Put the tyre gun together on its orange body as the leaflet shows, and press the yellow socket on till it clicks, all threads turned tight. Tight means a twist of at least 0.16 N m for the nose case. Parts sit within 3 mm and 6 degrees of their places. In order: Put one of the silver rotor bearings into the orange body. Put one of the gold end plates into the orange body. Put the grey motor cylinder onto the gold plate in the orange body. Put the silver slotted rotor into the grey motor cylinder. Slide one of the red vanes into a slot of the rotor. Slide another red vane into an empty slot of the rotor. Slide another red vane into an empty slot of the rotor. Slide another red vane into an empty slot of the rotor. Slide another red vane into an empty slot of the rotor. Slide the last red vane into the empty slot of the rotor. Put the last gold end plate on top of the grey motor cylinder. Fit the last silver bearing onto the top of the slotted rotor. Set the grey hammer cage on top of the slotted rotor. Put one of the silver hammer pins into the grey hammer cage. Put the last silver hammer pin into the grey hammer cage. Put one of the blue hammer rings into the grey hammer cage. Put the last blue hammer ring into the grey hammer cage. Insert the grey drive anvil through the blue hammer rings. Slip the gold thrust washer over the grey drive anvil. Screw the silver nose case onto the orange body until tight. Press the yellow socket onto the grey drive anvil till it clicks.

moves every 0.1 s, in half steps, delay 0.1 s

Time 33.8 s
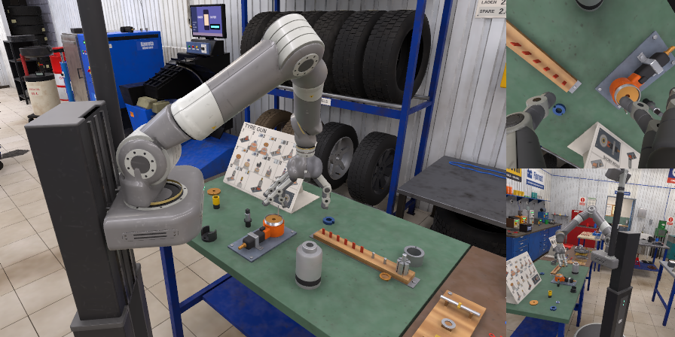C524 R543649521500600500401500512107t500429676i530624657m500559678r470625657e521518447

R590508464500518500500t500509500m500495500
R590510464500520498500t500510500m500495500
R588510464500520498500t500510500m500496500
R588510464498518498500t500510500
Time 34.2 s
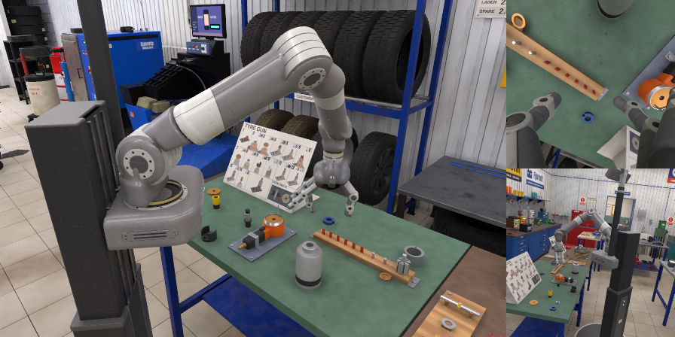C524 R563651512499600500404499527087t500439676i530624657m500549678r470625657e525524442

R590512464500518498500t500510500e518538491
R590514464500520498500t500499500m500496500e520544491
R588516464500520498500t500505500i500497502m500487499r500496504
R588516464500518498500t500501500i500500499m500498500r500499500
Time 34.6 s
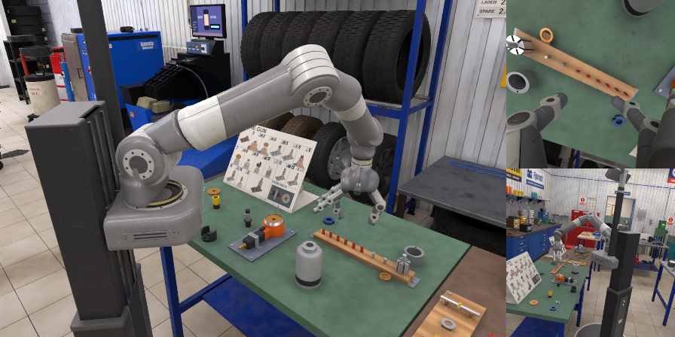C524 R583654504499600500409499541074t500448676i530624657m500545678r470625657e529533440

R588518464500516498500t500510499i500498502m500493499r500497502
R588522466500516498500t500503500i500503498m500507501r500502498
R586526466498518498500
R586528466500516498500
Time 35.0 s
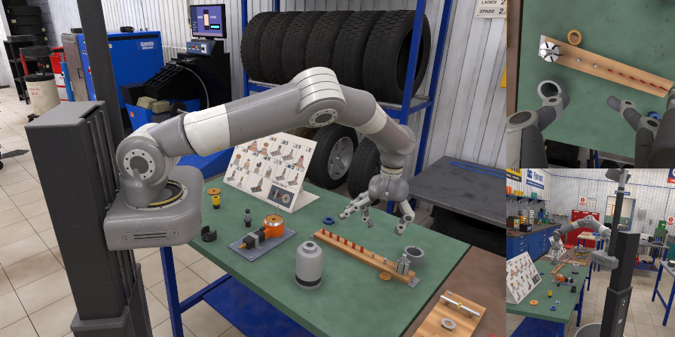C524 R603658496499600500415499553062t500453676i530624658m500539678r470622659e534544442

R577530469500514498500m500503500
R565534473500512498500
R545532482498508498500
R524526491498504498500
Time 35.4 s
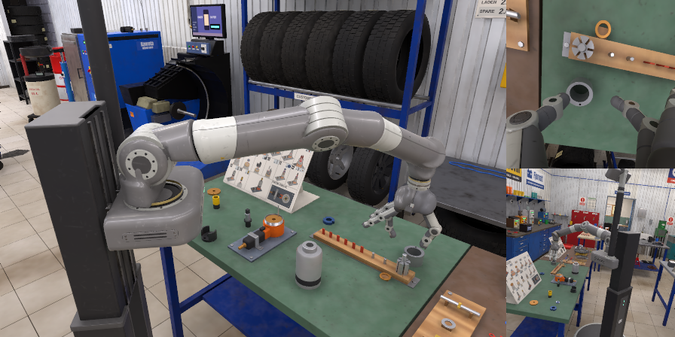C524 R620665489499600501422499562070t500452676i530625657m500545678r470624657e537561449

R510516496
hold
R500500500500500498500
hold
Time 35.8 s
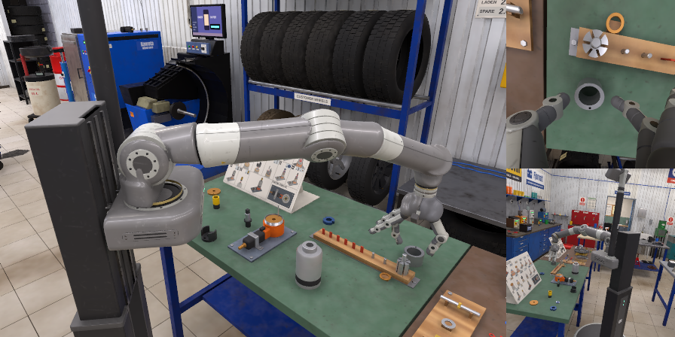C524 R624669488499600500423500564070t500452676i530625657m500546678r470624657e538567452

hold
hold
R504502502
R506502504
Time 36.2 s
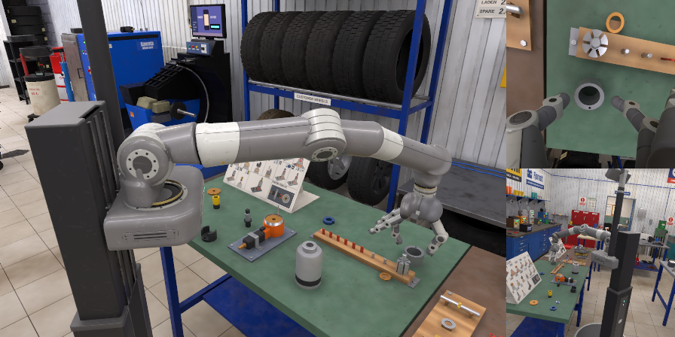C524 R624669488500600500423500564070t500452676i530625657m500546678r470624657e538566451

R504504504
R504504504
R502510502
R500518500
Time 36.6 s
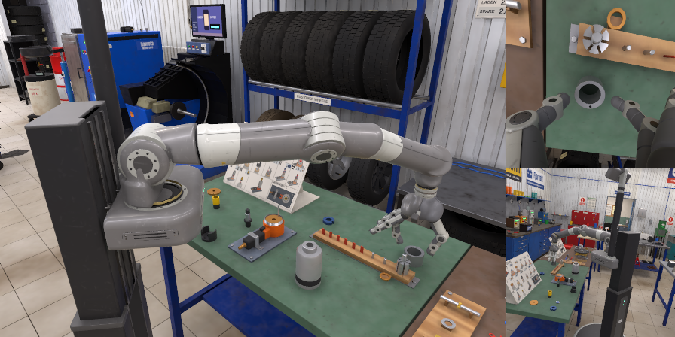C524 R625670489500600500423500564070t500452676i530625657m500546678r470624657e538569453

R500522500
R500522500
R500520500
R500514500
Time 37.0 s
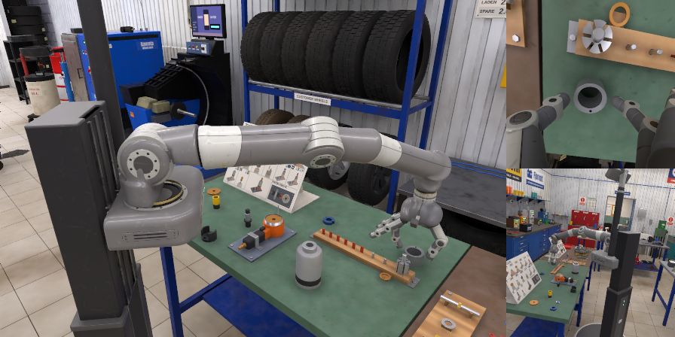C524 R625674489500600500423500564070t500452676i530625657m500546678r470624657e538572455

R500510500
R500508500
hold
hold
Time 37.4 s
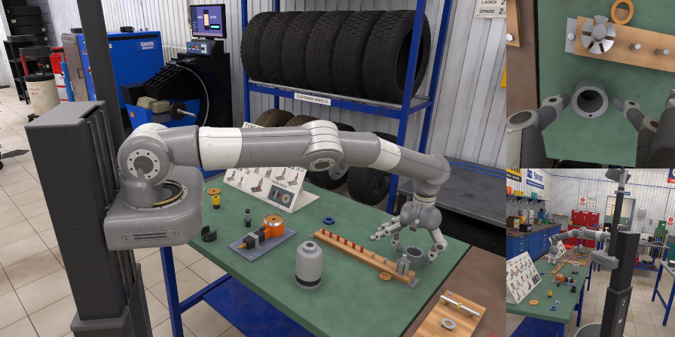C524 R625677489500600500423500564070t500452676i530625657m500546678r470624657e538574455

Rt500504500m500496500
Rt500505500m500495500
Rt500505500m500495500
Rt500505500m500495500
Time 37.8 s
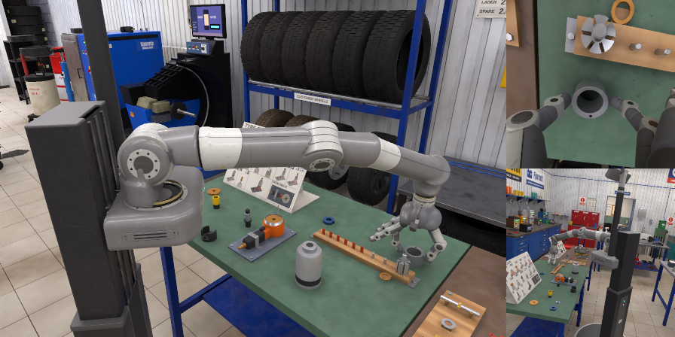C524 R625677489500600500423500564063t500455676i530625657m500542678r470624657e538574455

Rt500505500m500495500
Rt500505500m500494500
Rt500500499m500494500
Rt500505499i500499501m500492498r500498502
Rt500511498i500495504m500484496r500493506
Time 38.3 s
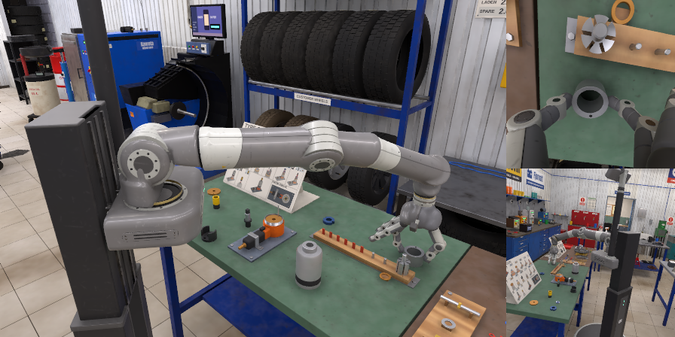C524 R625677489500600500423500564056t500458676i530625657m500537679r470624657e538574455

Rt500517496i500491508m500478493r500493506
Rr500492506
Rt500517497i500492506m500477494r500492506
R500498500t500516497i500492506r500492506
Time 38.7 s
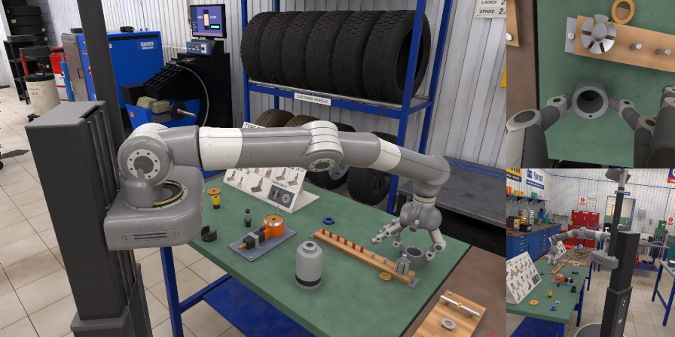C524 R625677489500600500423500564053t500460676i530617664m500536678r470616664e538574455

R500494500i500492506r500492505
R500488500i500492505r500492505
R500478500i500496502r500492505
R500474500i500499501r500492505
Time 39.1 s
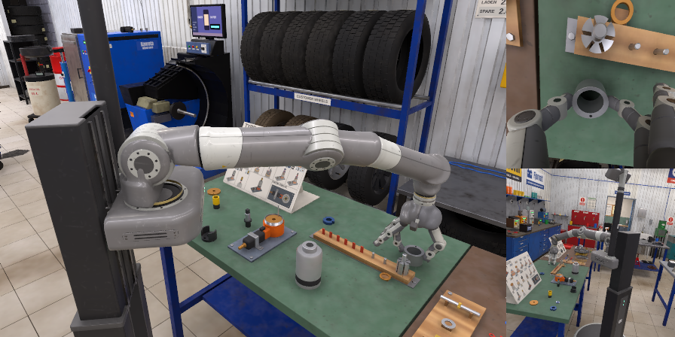C524 R625676489500600500423500564053t500460676i530606671m500537678r470606671e538574455

R500472500i500496502r500493504
R500476500
Ri500498501
Ri500497501r500498500
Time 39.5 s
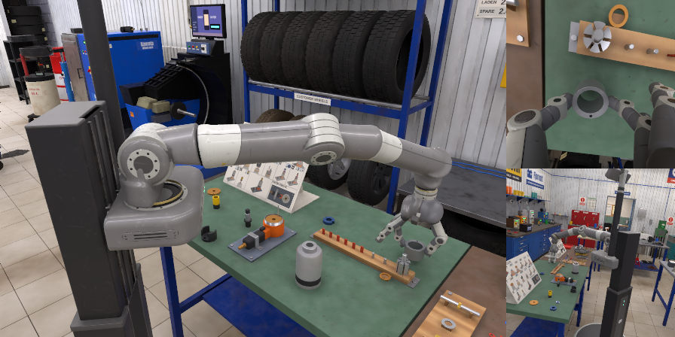C524 R625671489500600500423500564053t500460676i530602673m500537678r470599675e538570454

hold
R500496500i500497502r500498501
Ri500496502r500498501
hold
R496488502i500499500
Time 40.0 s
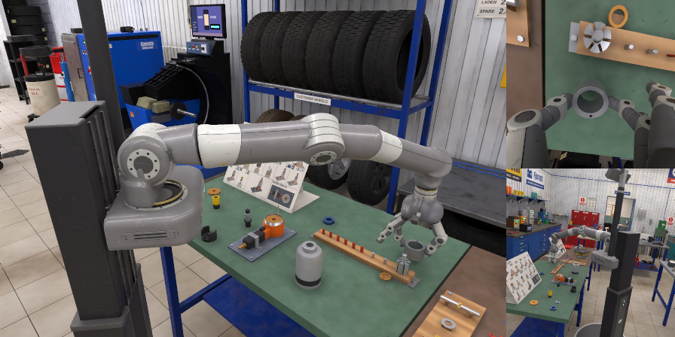C524 R625671489500600500423500564053t500460676i530598675m500537678r470596676e538570454

R490474504500502500500i500499500e501476482
R474460509e496448466
R449454518500504500500i500498501m500476493e492420464
R427452529500504500500
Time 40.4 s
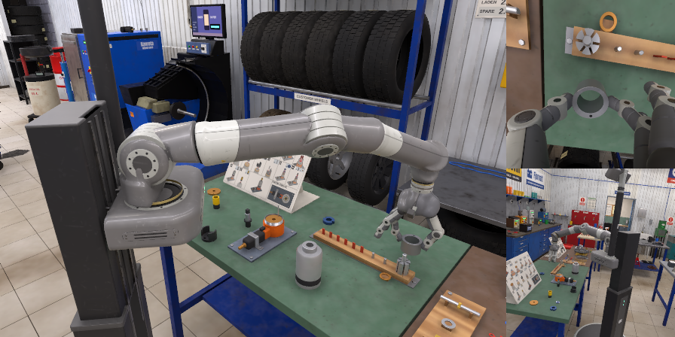C524 R621665490500600500424500565053t500460676i530596676m500537678r470595676e538563450

R412456534500504500500
R404462536502504502500
R402466538502504502500
R404470536500506502500e477438487
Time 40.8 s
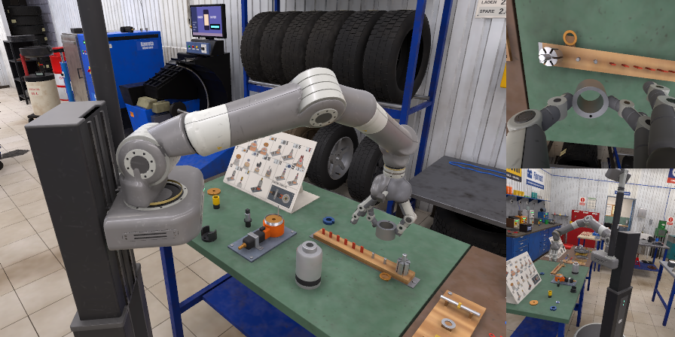C524 R601657498501600500426501567053t500460676i530595676m500537678r470595676e533543443

R402474538500506502500
R402476538502504502500
R400478540502504502500
R400480540500506502500
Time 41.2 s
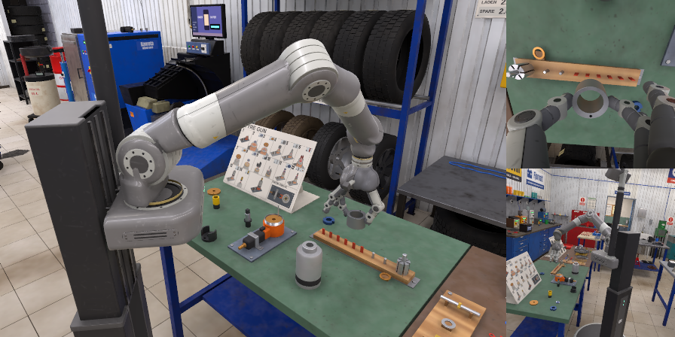C524 R579651507501600501429501570053t500460676i530595676m500537678r470595676e528529442

R400480540500506502500
R402482540500506502500e475462515
R402484538500506502500e477468517
R400486540502504502500
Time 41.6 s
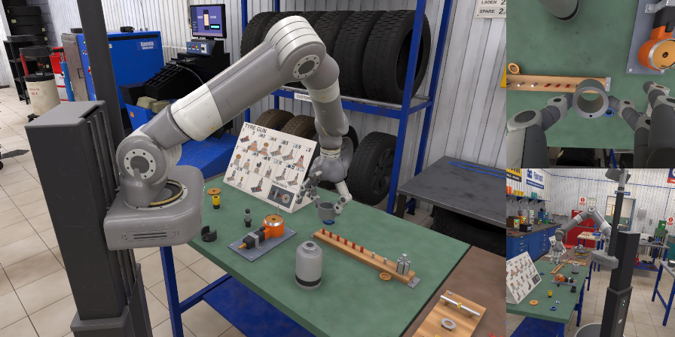C524 R557648516501600500432501574053t500460676i530595676m500537678r470595676e521518445

R400488538500504502500
R398488539500504500500
R400490540500504500500
R406494536500504502500
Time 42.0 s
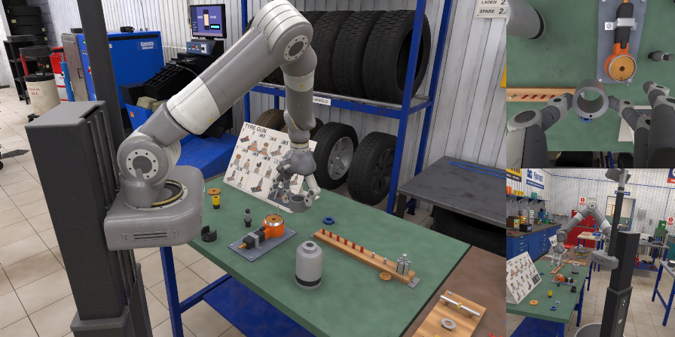C524 R534646525502600501435501576053t500460676i530595676m500537678r470595676e515511452

R421500530502504502500e489490528
R441504523e495498522
R461506514e499502518
R480504507
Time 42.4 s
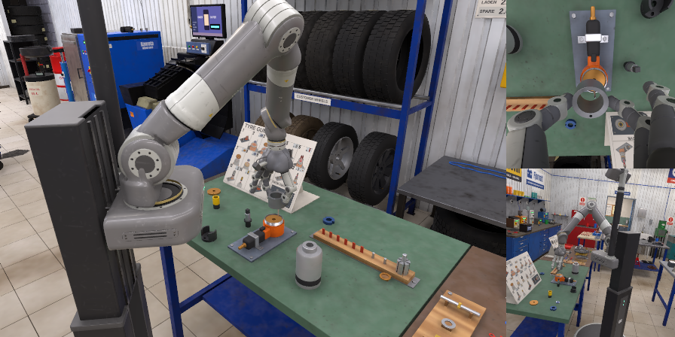C524 R518646531501600501437500578053t500460676i530595676m500537678r470595676e512508460

hold
R500498498
R500498498
hold
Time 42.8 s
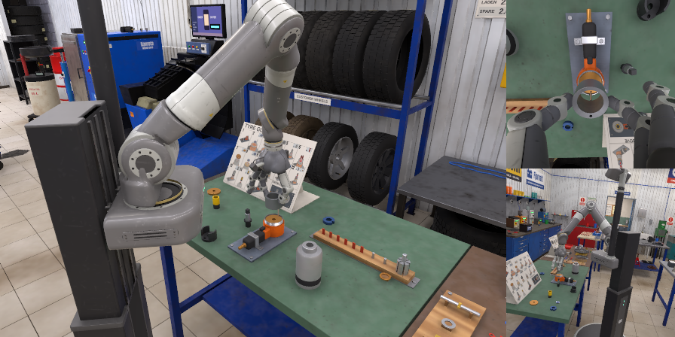C524 R517647531501600501437500577053t500460676i530595676m500537678r470595676e512508461

R500500500500502500500
R500502500
R502504498
R502506498
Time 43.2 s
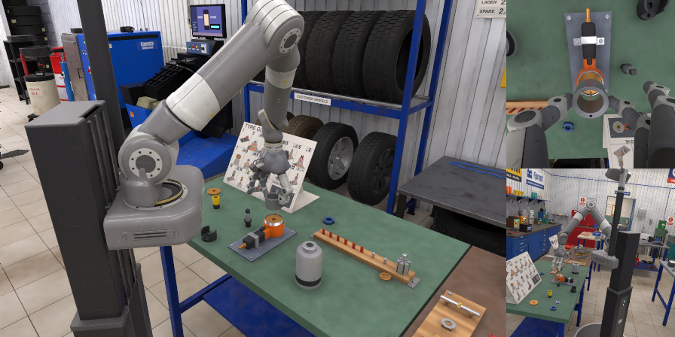C524 R517648531501600501437499578053t500460676i530595676m500537678r470595676e512508461

R500506498
R498506500
R498504500
R500502500
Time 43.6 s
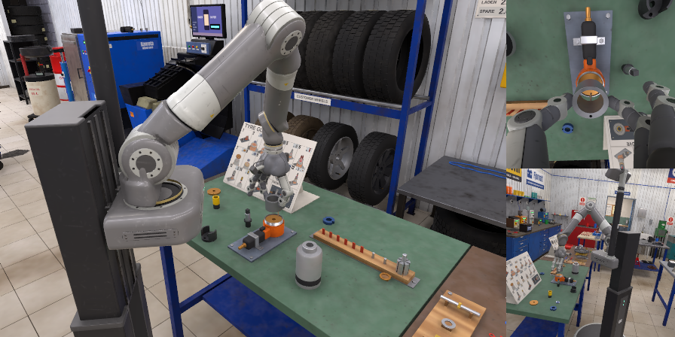C524 R517650531501600501437499578053t500460676i530595676m500537678r470595676e513509462

R500500500
hold
hold
R500504500
R500512498
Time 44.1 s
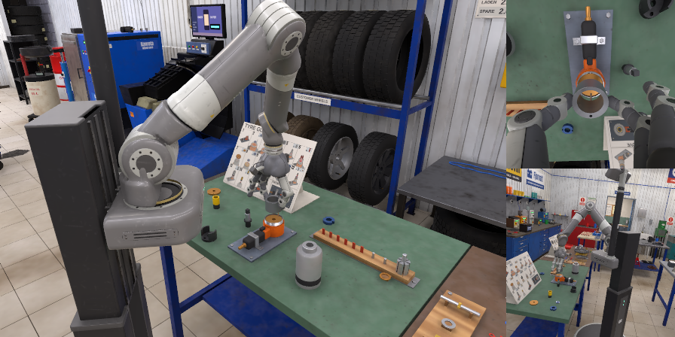C524 R517650531501600501437500578053t500460676i530595676m500537678r470595676e513510462

R500522500
R500528500
R500524498
R500518498
